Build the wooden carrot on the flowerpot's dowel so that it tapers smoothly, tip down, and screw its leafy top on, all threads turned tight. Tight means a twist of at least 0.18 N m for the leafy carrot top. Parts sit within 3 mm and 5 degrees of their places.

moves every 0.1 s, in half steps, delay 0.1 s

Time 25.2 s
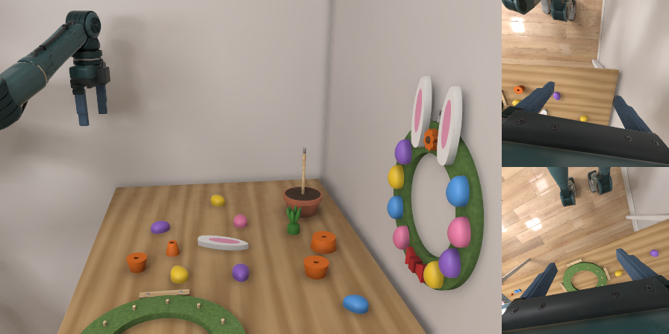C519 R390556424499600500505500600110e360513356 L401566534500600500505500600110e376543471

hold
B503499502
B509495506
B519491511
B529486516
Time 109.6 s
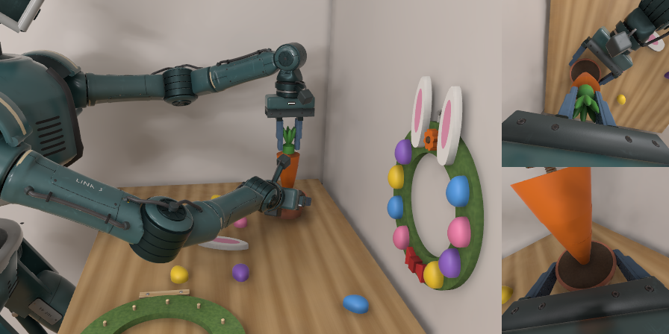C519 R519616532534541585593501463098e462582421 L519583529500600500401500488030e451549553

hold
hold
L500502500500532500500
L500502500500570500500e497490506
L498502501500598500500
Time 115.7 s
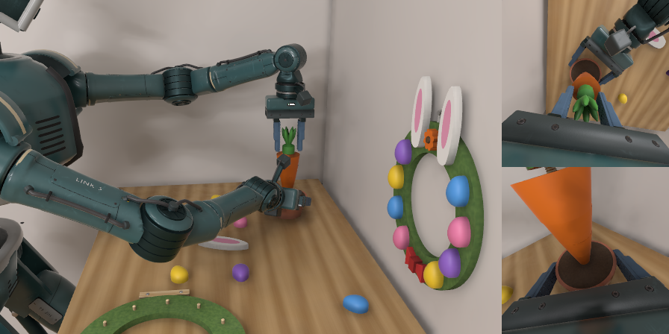C519 R519616532534541585593501463098e462582421 L519584529500600501401500483043e451549554

L498500501500468500500
hold
L500500500500500500495
hold
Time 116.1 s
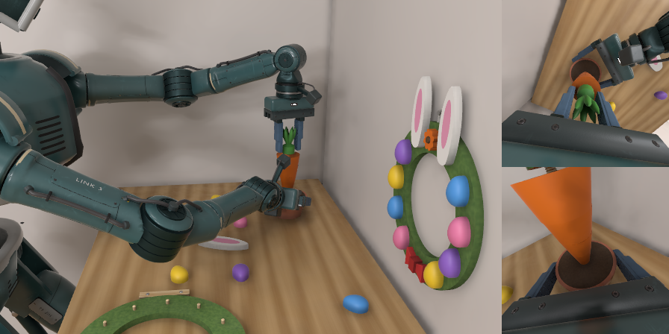C519 R519616532534541585593501463098e462582421 L519584530500600501408500462033e451550553

L499498498500502500495
hold
L500498500500500500495
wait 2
L499498498500518500500
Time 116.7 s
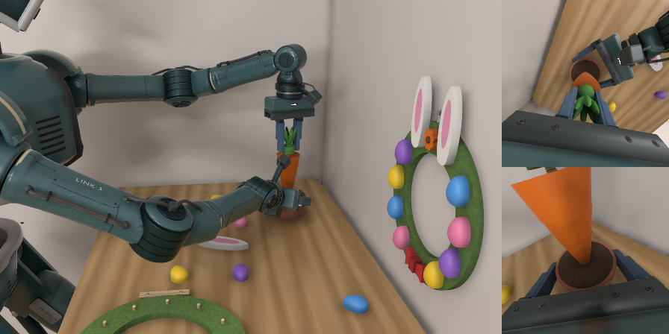C519 R519616532534541585593501463098e462582421 L519584530500600501407500462030e451550553

L499498498500550500500
L500498500500580500500e497488506
L500498500500600500500
L498500501500610500500
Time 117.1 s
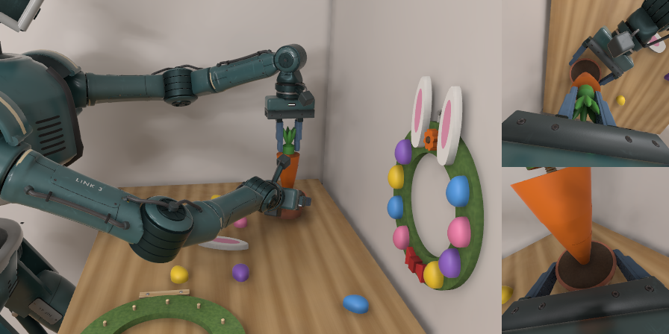C519 R519616532534540585593501463098e462582421 L519584529500600501400500495030e451549554

L500498500500614500500
L500500500500612500500
L500500500500612500500
L498500501500614500500e500490504
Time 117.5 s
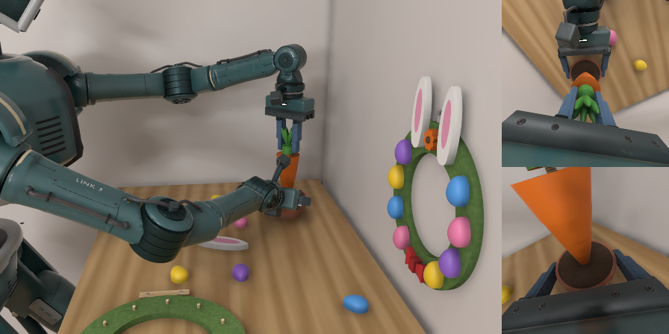C519 R519616532534541585593500463098e462582421 L519584529500600500429500570030e451548554

L498500501500614500500
L498500501500614500500
L498500501500614500500
L498500501500616500500
